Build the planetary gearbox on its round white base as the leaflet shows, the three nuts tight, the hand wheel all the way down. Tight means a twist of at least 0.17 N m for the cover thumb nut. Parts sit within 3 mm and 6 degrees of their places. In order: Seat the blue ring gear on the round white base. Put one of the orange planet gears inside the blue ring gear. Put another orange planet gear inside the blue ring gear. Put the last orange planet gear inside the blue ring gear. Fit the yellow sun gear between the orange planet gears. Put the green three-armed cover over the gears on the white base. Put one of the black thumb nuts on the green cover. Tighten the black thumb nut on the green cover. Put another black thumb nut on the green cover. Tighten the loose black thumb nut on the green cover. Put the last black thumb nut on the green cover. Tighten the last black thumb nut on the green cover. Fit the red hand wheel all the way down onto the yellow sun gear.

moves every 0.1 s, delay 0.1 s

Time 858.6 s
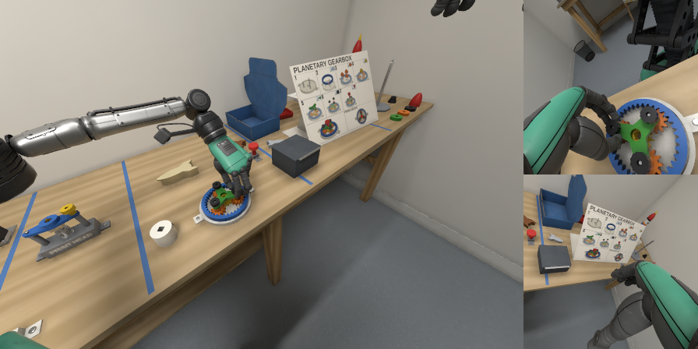C541 R556496314500600500509500600096t515488623i521606624m504606625r487607622l472604602e603498241 L474578331499600500420499560022t515470624i525435625m507432626r490457556l478459551e398524291

L500499499500447499500i499495500m500499499r500503505l500501503
L501498499501448499500i499499500r500501506l501501505e475498471
L501499498501451500500
L501498498501454500500r500499503l500500503
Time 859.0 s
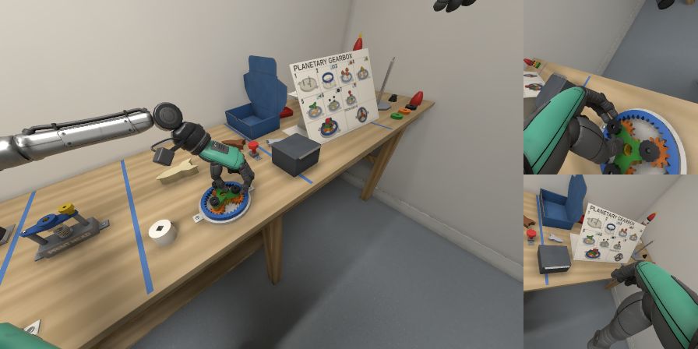C541 R556495314500600500509500600096t515488623i521606624m504606625r487607622l472604602e603498241 L474577330499600500401499486032t515476624i524429625m507430625r490460561l478460555e385523278

L501500498500455500500r500500502l500500502
L501500500500455499500r500500502l500500502
L501500500500454500500
L501499500500451500500r500501501
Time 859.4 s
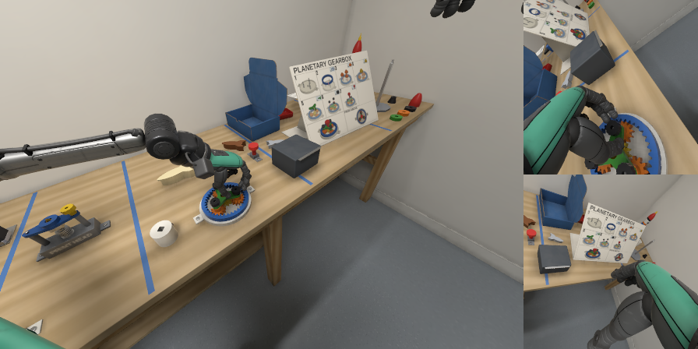C541 R556496314500600500509500600096t515488623i521606624m504606625r487607622l472604602e603498241 L474578330500600500431500428031t515476624i524430625m507430625r490459565l478460558e382523274

L501499500501447501500
L501499501501445501500
L501500501500445501500e543483537
L501500501500446501500e547480534
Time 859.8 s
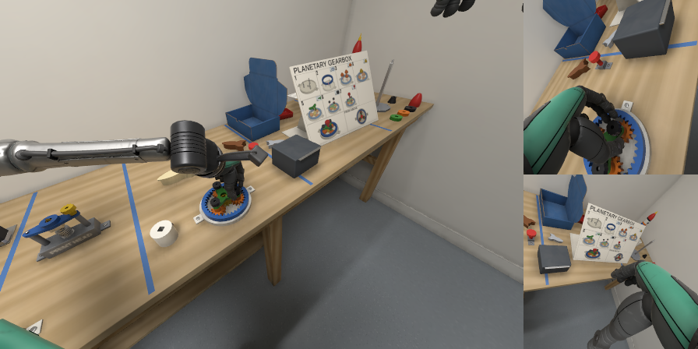C541 R556496314500600500509500600096t515488623i521606624m504606625r487607622l472604602e603498241 L475578330501600500498500400031t515476624i524430625m507430625r490460566l478460559e391520284

L500499501500445502500
L500499501500445502500e550489526
L500500500499446501500e548480518
Re500498499 L500499500499446501500e546474510
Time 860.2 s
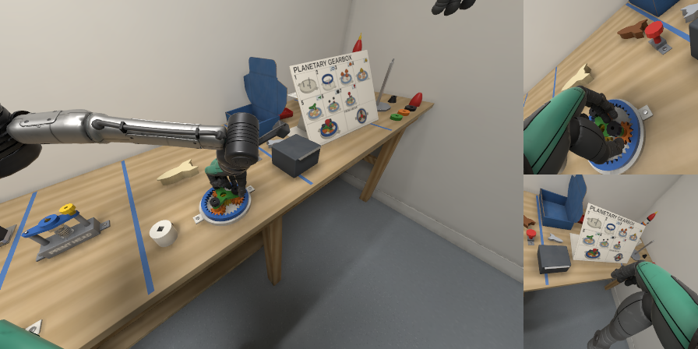C541 R556495314500600501509499600096t515488623i521606624m504606625r487607622l472604602e603498241 L475577330501600500570500428031t515476624i524430625m507430625r490460566l478460559e410513296

L500497500500450501500e539479506
L500499499500469501500
hold
L499501500
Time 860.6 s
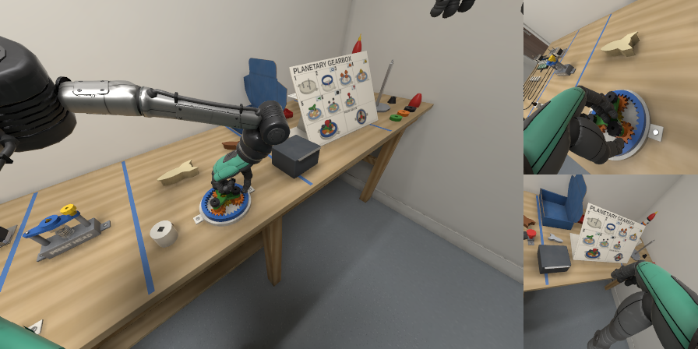C541 R556496314500600500509500600096t515488623i521606624m504606625r487607622l472604602e603498241 L475578330500600500599500486031t515476624i524430625m507430625r490460566l478460559e424506300

L499500500
Lt500498500i500502500m500503500
Lt500492500i500507500m500505500
L500500500500502500500t500494500i500508500
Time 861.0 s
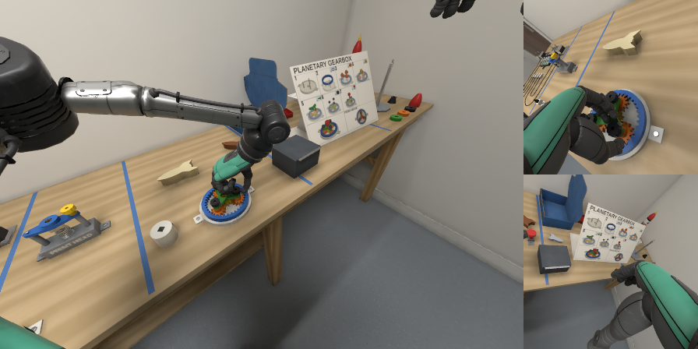C541 R556496314500600500509500600096t515488623i521606624m504606625r487607622l472604602e603498241 L475578330500600500599500487030t515476624i524431625m507431625r490460566l478460559e425507300

L500500500500504500500t500497500i500504500m500505500
L500499500500505500500t500502500i500499500m500505500e500495498
L500499499500508500500t500494498i499502499m499502499
L500500499500513500500t501483495i499507498m499505497r500500498l501500498
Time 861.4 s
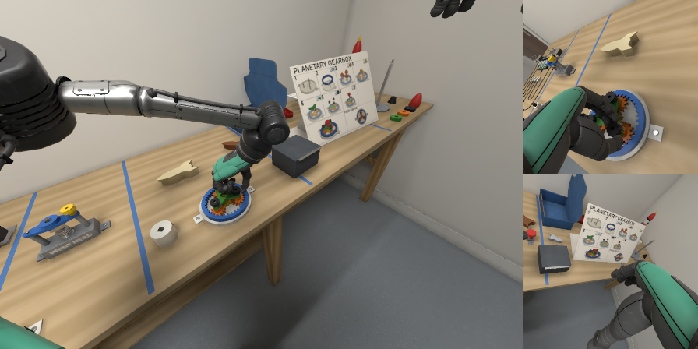C541 R556496314500600500509500600096t515488623i521606624m504606625r487607622l472604602e603498241 L475578330500600500598500482021t515472624i524436625m507436626r490460566l478460559e425506299

L500500500500524500500r500500497
L500499500500536500500t500488497i499506499r500500497l501500497
L499499499500548500500t500486496i499506498m500506498r500500497e467496486
L499500499499555500500t500483495i499508498m500507498r500500497l500500498
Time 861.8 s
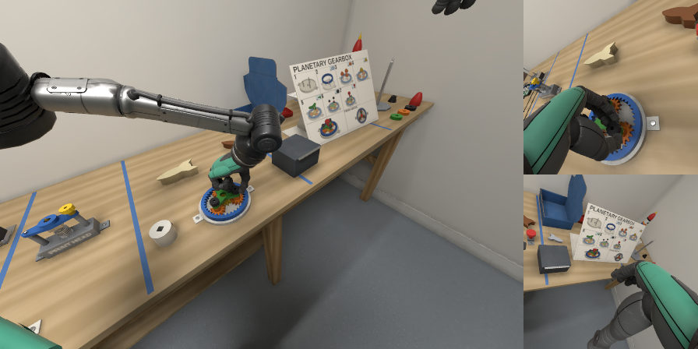C541 R556495314500600500509500600096t515488623i521606624m504606625r487607622l472604602e602498241 L475577330500600500587500450018t516469624i524437625m506436624r490460563l479460557e419504297

L499499499499558500500t501480493i499509497m500508497r500500497l500500498e450505475
L499500499500558499500t501478492i498511497m500509496r500500497l500500498e444520471
L499500499500558499500t501475490i498512495m500511495r500499497l500499498
L499500499500557499500t501476491i498512496l500499498
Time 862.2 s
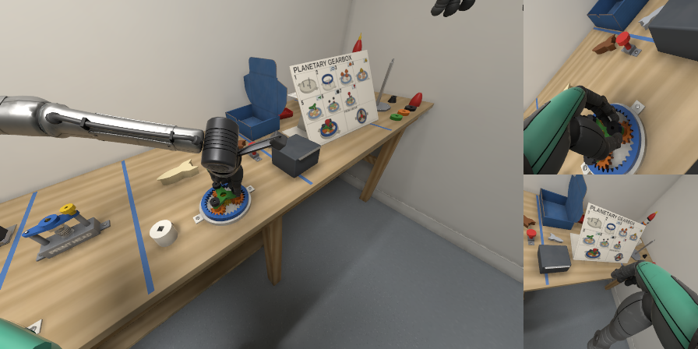C541 R556496314500600500509500600096t515488623i521606624m504606625r487607622l472604602e603498241 L475577330499600499522500402017t516469624i524437625m506437625r490460560l479460554e399507288

L499500500500553499500r500499498l500499498
L499500500500549499500t500476491
L499500500500546499500
L499500500500544499500r499499499l500499499
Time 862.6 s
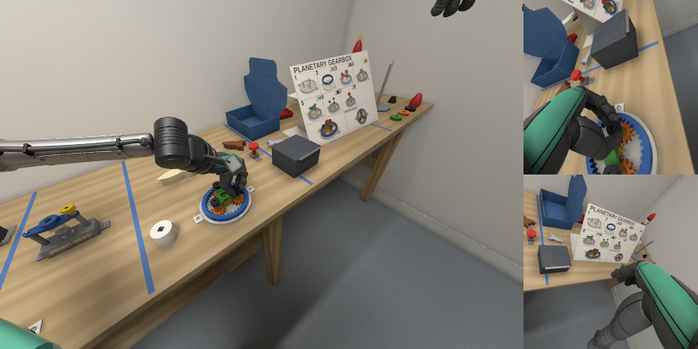C541 R556496314500600500509500600096t515488623i521606624m504606625r487607622l472604602e603498241 L475578330499600500447499415016t516468624i524437625m506437624r491459557l478459552e384518276

L499500501499544500500
Re500501500 L499500501499545500500e505510509
L499501501500546500500r500498499
L499501501500549500500e517509522
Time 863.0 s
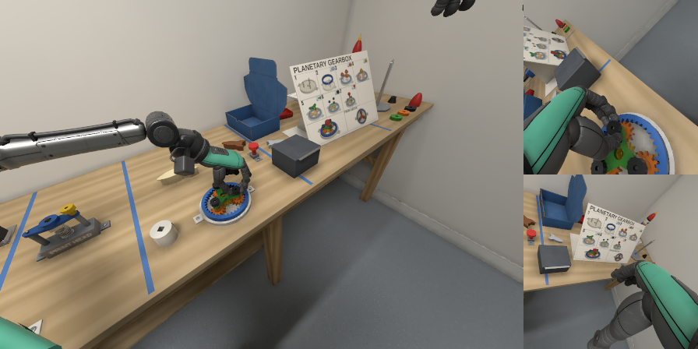C541 R556496314500600501509499600096t515488623i521606624m504606625r487607622l472604602e603498241 L474577330499600500406499465016t516468624i524437625m506437624r490459556l478458551e383522276

L499501501500554500500
L499501501499557500500
L500501501499559500500e541499536
L500501501499559501500
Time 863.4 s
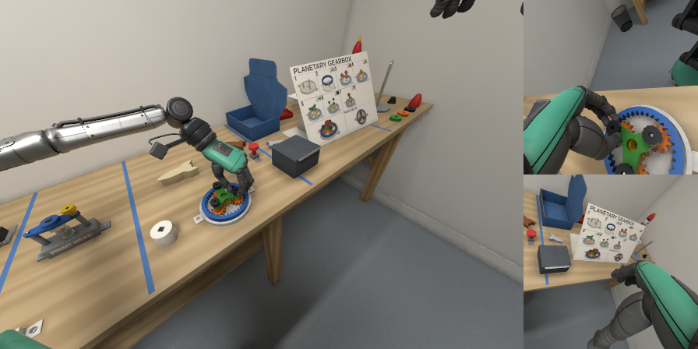C541 R556496314500600500509500600096t515488623i521606624m504606625r487607622l472604602e603498241 L474578331500600501408500539016t516468624i524437625m506436625r490457556l478458551e393525287

L500500500500559501500
L500500500500549501500e540495522
L499500500499526502500
L499500500500508502500
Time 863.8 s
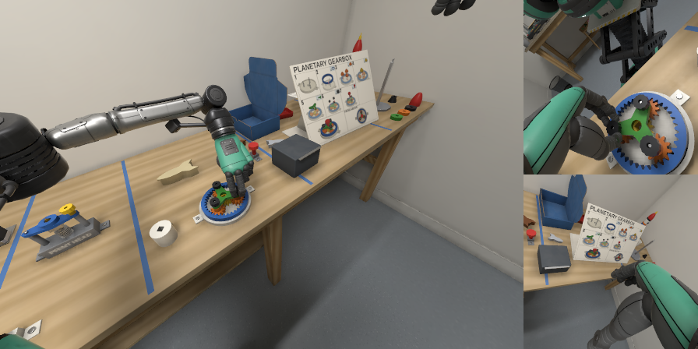C541 R556496314500600500509500600096t515488623i521606624m504606625r487607622l472604602e603498240 L474577330501600500464500593016t516468624i524437625m506437624r490457556l478458551e410523298

Lt499480492m500510496
Lt498485495i499509497m500507497
L499500500500499500500t499492498i499505499m500504499
L500500500500496500500t501499500i500501500m500501500
